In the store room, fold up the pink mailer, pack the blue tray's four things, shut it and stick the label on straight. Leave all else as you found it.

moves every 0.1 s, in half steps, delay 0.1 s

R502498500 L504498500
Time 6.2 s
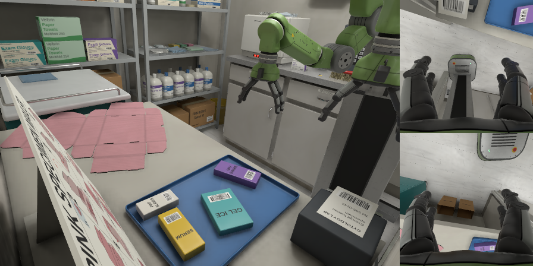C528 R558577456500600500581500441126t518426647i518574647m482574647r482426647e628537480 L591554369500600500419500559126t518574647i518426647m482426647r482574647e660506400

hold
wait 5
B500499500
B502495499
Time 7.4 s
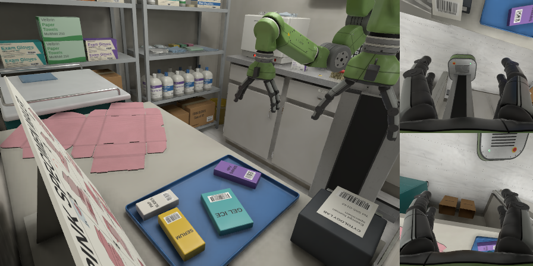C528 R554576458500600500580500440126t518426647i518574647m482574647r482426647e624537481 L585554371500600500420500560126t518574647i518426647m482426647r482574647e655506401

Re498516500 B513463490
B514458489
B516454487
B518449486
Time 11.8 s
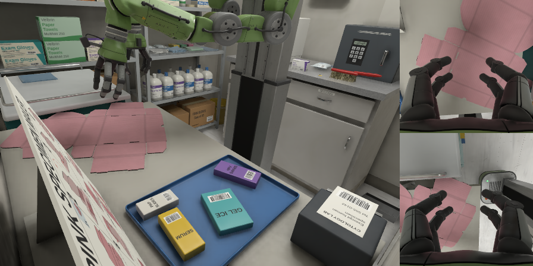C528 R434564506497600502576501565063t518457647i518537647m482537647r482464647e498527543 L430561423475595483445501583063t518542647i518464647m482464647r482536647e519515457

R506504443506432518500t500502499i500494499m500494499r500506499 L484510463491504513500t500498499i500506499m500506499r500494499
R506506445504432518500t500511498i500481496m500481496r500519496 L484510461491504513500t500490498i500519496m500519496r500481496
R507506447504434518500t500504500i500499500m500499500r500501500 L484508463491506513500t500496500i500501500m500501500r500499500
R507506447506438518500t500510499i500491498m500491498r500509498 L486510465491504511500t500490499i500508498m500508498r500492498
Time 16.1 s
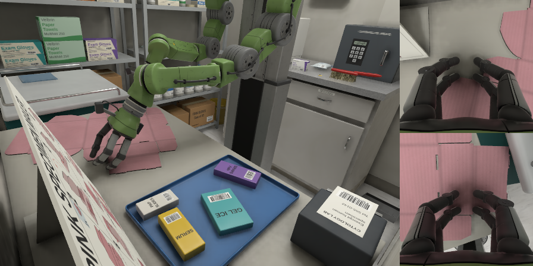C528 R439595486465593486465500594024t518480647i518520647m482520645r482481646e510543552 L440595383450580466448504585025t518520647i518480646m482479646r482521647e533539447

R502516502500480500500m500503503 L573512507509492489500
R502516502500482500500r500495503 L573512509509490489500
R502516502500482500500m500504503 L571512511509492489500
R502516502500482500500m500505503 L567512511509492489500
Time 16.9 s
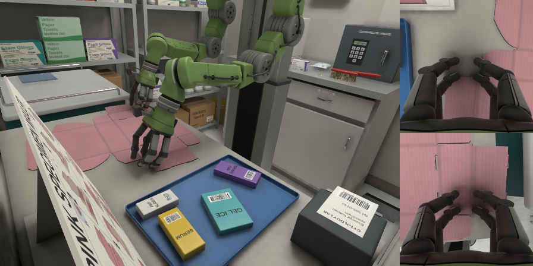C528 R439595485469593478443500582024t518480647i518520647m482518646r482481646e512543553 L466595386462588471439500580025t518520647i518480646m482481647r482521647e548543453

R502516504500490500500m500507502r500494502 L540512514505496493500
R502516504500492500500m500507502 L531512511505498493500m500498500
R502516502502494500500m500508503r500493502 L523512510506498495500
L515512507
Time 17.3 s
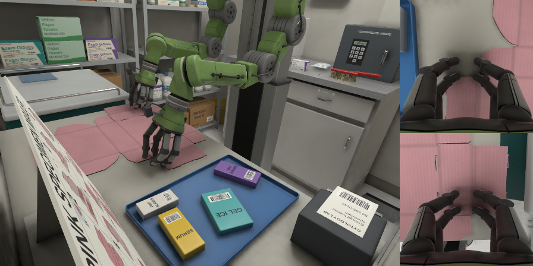C528 R439595485471593476438500578024t518480647i518520647m482519646r482481646e512543553 L473595388466590472437500578025t518520647i518480646m482481647r482521647e551543456

R502516502500498500500 Lr500499500
Rm500509503r500492503 L504510504
Lm500498500
Lr500499501
R502502504m500510503 Lm500497501
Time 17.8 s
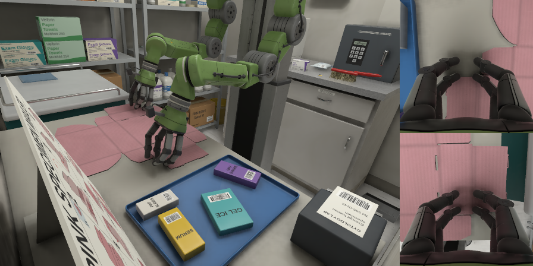C528 R439595485471593476437500577024t518480647i518520647m482519646r482481646e512543553 L474596388466590473437499577025t518520647i518480646m482480646r482521646e552544456

R500484502r500491503 L502510504500500498500
R485472495500502502500m500507502r500492502
R467466487503502506500m500499499r500501499
R446476483505502508500m500494498r500505498
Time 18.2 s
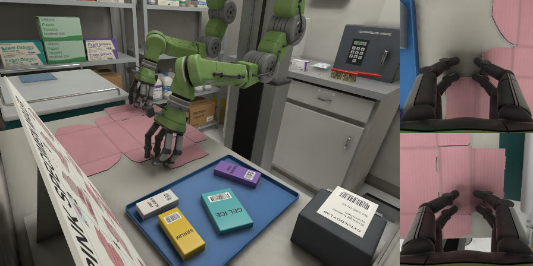C528 R438592485471593476437500578024t518480647i518520647m482528649r482473649e512543553 L474596388467590473437500577025t518520647i518480646m482479647r482520647e552544456

R429484477505500510500m500493498r500506498 Lr500501500
R421492476505500510500
R419494474505498512500 Lm500499500
R421496472505498510500 Lm500499501
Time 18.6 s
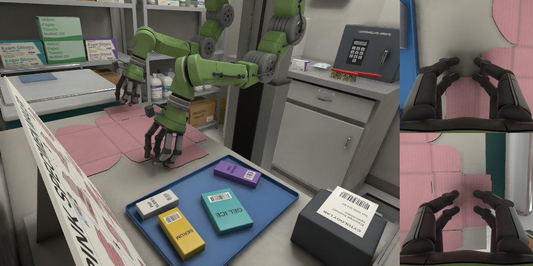C528 R425589480465592480438494578025t518480647i518520647m482521647r482478647e503542545 L474596388467590473437500577025t518520647i518480646m482479646r482520646e552544456

R426500467505500508500 Lr500501501
R436506464503500506500
R446512463
R461520470
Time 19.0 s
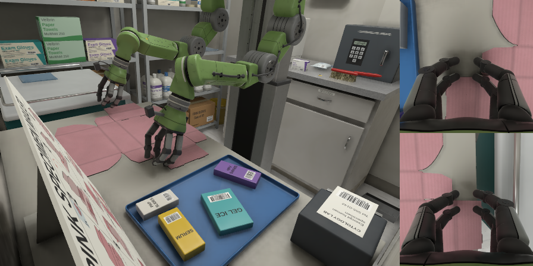C528 R409589474461590482438488577025t518480647i518520647m482521647r482479647e492541535 L474596388467590473437500577025t518520647i518480646m482479647r482520646e552544456

R474526479
R489530489
R498528496
R508520503
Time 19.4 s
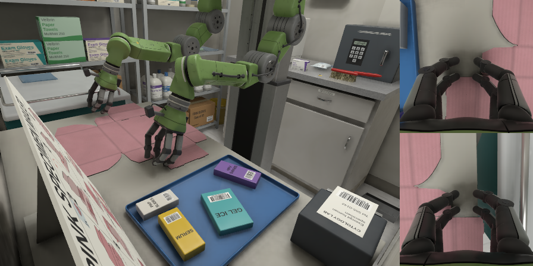C528 R403594469461590482438488577025t518480647i518520647m482521647r482479647e486541530 L474596388467590473437500577025t518520647i518480646m482479647r482520646e552543456

R517514512
R522512518 Lr500501501
R524512520
R524510520r500495502 L509510507
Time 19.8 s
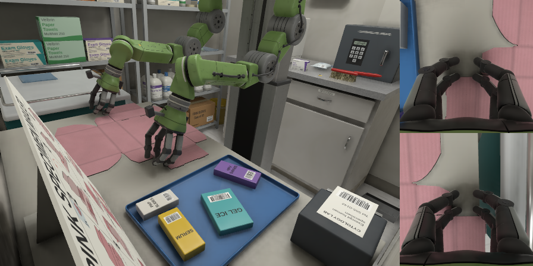C528 R405596470460590481438488577025t518480647i518520647m482521647r482483645e488542532 L474596388467590473437500577025t518520647i518480646m482480647r482520647e552543456

R524510518 L515510513
R522510516r500493503 L522510516
R522510514 L522510518
R515510511r500492504 L516510515
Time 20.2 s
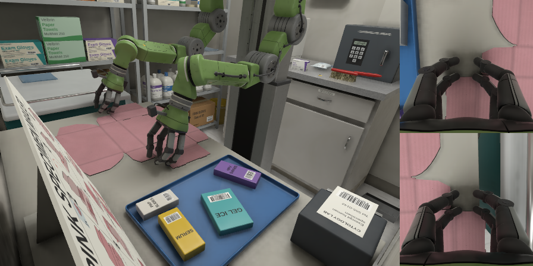C528 R408596473460590481438488577025t518480647i518520647m482521647r482483645e492543535 L476596389467590473437500577025t518520647i518480646m482479647r482520647e554544458

Rr500491504
Rr500490504 Lr500502501
hold
Rr500489504 Lm500499500
R506512503r500488504 B493500500
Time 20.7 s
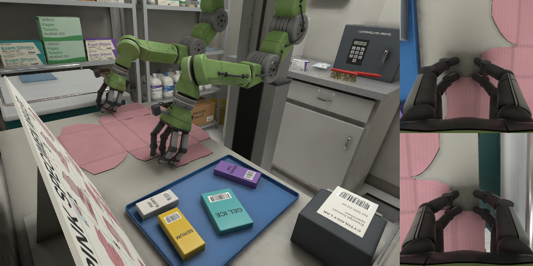C528 R409595474460590481438488577025t518480647i518520647m482521647r482483646e493543536 L477596391467590473437500577025t518520647i518480646m482479647r482520647e555544459

Rr500487504 Lr500503500 B478500500
Lr500503501 B462500500
Rr500486504 B452500499
Rr500485504 B452500499
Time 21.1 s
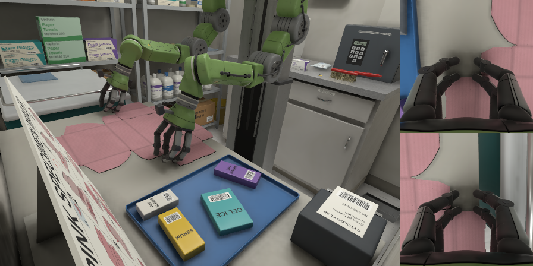C528 R414595477460590482438488577025t518480647i518520647m482521647r482483646e499543541 L481596394467590473437500577025t518520647i518480646m482480646r482519646e562544464

Lr500504501 B460501499
Lm500499501r500504501 B476501500
Lm500501500
Rr500494501 Lm500501500
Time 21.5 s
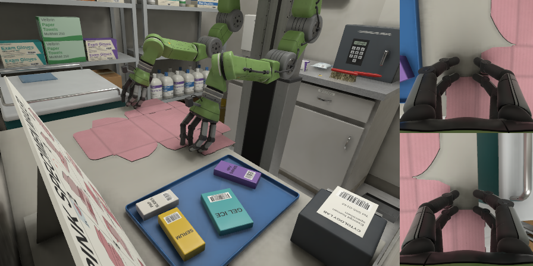C528 R430594491459589481438488578025t518480647i518520647m482521647r482475648e512543551 L498595408466590473437500578025t518520647i518480646m482479647r482521647e574545474

Rr500495501 Lr500501500
Lr500501501
Rr500493503 L507508505r500501501
Lm500498501
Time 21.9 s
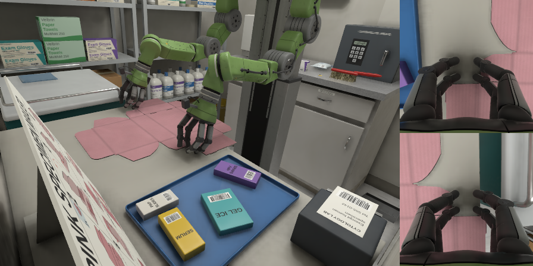C528 R428595489461590481437489577025t518480647i518520647m482521647r482478646e511543551 L495596406467591473437500578025t518520647i518480646m482481646r482521646e574544474

Rr500494503 Lr500501501
Lm500497501
Rr500495503
Rr500496503
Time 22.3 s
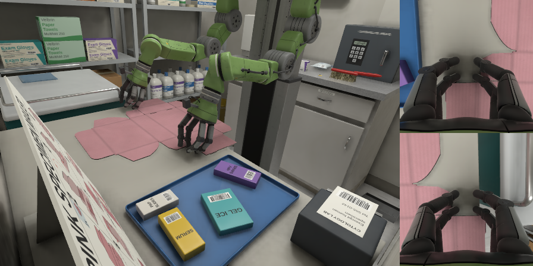C528 R428595489460590481438489577025t518480647i518520647m482521647r482477647e511543551 L496596406467590473437500578025t518520647i518480646m482481646r482521646e574544474

R502496498500500500500t500498500i500503500m500502500r500493503 L500498500t500503500i500497500m500494501r500504502
R515482486498500498500t500492500i500508500m500508500r500487502 L494486501504500500500t500509500i500491500m500487501r500511501
R531466471496500498500t500487500i500513500m500513500r500479500 L488474499510502499500t500514500i500486500m500479500r500519501
R556464458494500497500t500483500i500517500m500517500r500484498 L486472503522504498500t500515500i500485500m500484500r500517499
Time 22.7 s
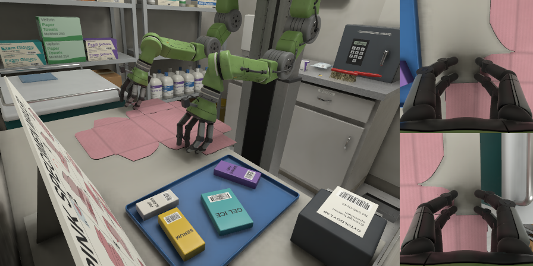C528 R430593487461590480438490578034t518475647i518525647m482525647r482470649e511543551 L495594406467591475437498578035t518526647i518475646m482473647r482527648e573544474

R576472452491500495500t500482500i500518500m500518500r500487498 L489480509532506497500m500492500r500509499
R585480449491500493500t500482499i500519499m500519499r500488498 L489486511538506496500m500498500
R587484451491500493500t500486499i500516499m500516499r500489499 L489492513540506496500t500501500r500499500
R589490461493500493500i500510500 L487494513542506496500
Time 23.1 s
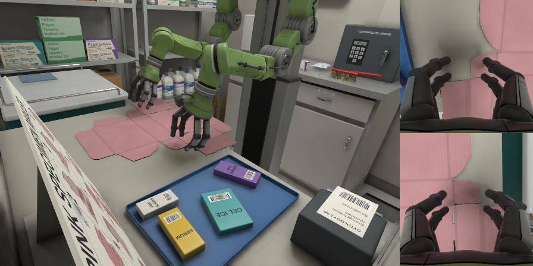C528 R445587477464590475438496578077t518453647i518545647m482546647r482453647e515542551 L492591408469595497440482578060t518538647i518463646m482461647r482539647e567539466

R590496477497500492500t500496500i500505500m500505500r500496500 L487494515540508496500
R592502495501500492500 L487492513540508496500
R591508507503498492500 L487494515538506496500
R588510513503498492500 L487502515524504498500
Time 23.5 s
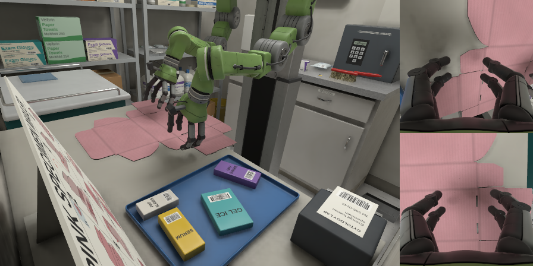C528 R463587473468591475438500578090t518447647i518553647m482553647r482447647e520543554 L489590411472592526443462573060t518538647i518462646m482461647r482538647e559533455

R582510514503500494500 L490510517
R576510512503500494500 L495510513
R563510512503500494500 L499502506
R539512506
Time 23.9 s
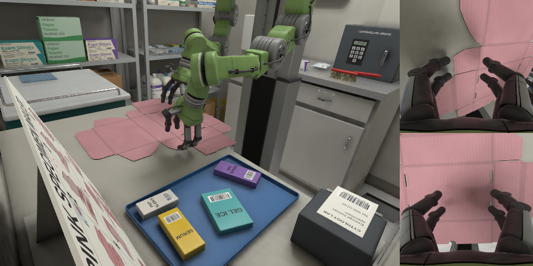C528 R480589475472593477438501578090t518447647i518553647m482553647r482447647e524543561 L487591414473591533443458571060t518538647i518462646m482461647r482538647e556531451

R514518503502500498500
R502520502
R500520502
R500518502
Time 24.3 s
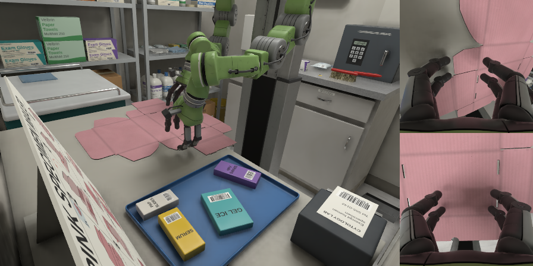C528 R483593476473594478438501578090t518447647i518553647m482553647r482447647e525543562 L487591414473591533443458571060t518538647i518462646m482461647r482538647e556531451

R502514502 L500498504
L491498515
R500502502e500498498 L483500526e493512509
L479500530e491516511
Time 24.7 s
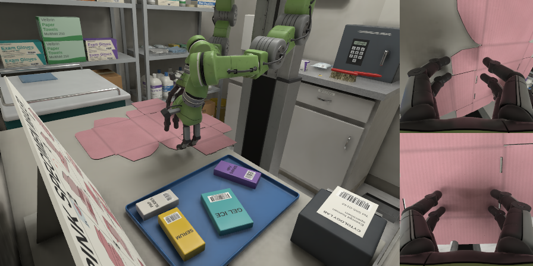C528 R483595476473594478438501578090t518447647i518553647m482553647r482447647e525544562 L486591416473591532443458571060t518538647i518462646m482461647r482538647e556531451

R498498502 L479500528
R489482495498500502500 L486498520
R478468486496500504500
R463472476493500509500
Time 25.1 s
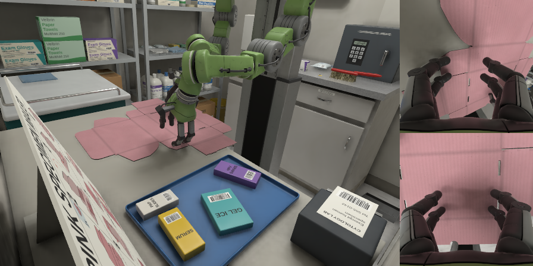C528 R481593475472593477438501578090t518447647i518553647m482553647r482447647e525544562 L482592420473591532443458571060t518538647i518462646m482461647r482538647e554533454

R452484467491500511500
R444492459489500513500
R444498461491500513500
R466508477493500509500
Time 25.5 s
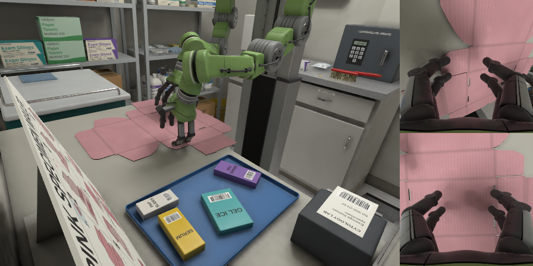C528 R471590467466590472438501578090t518447647i518553647m482553647r482447647e522544556 L482592420473591532443458571060t518538647i518462646m482461647r482538647e554534454

R489516495
R502518504
R505518506 L502494504
R504516504 L497480508
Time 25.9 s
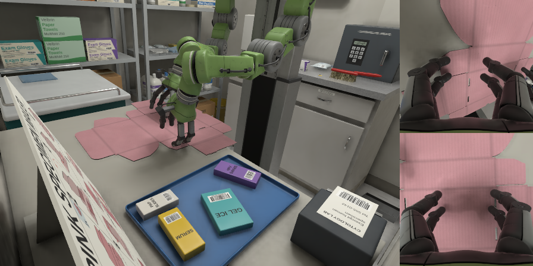C528 R468593466464588470438501578090t518447647i518553647m482553647r482447647e522545555 L482592420473591532443458571060t518538647i518462646m482461647r482538647e555534454

R504512502 L489464515
L484458522
L481464528
L477470532
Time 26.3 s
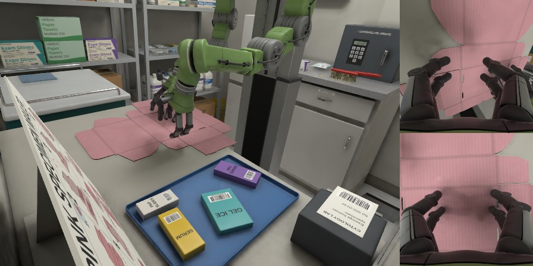C528 R468595465463588470438501578090t518447647i518553647m482554646r482447647e522546555 L480585423473591532443458571060t518538647i518462646m482461647r482538647e554532455

L475476535
Rm500498500 L474486537
L472494537
R500504502 L472504537
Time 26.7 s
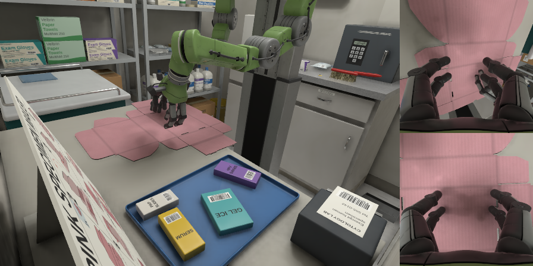C528 R468595465463588470438501578090t518447647i518553647m482554646r482447647e522546555 L474581430473591532443458571060t518538647i518462646m482461647r482538647e552532457

L472512537
Rm500498501 L475520535
L477526530
L480534524
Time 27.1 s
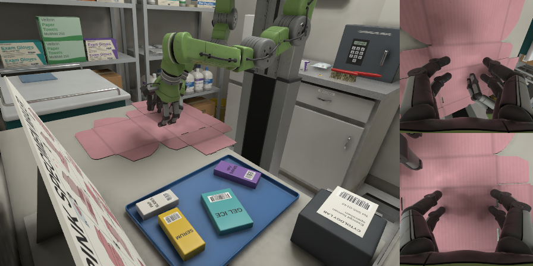C528 R468595465463588470438501578090t518447647i518553647m482554646r482447647e522546555 L469584437473591532443458571060t518538647i518462646m482461647r482538647e549532460

Rm500498501 L486536520
L493522511
L499508506
Rm500497501
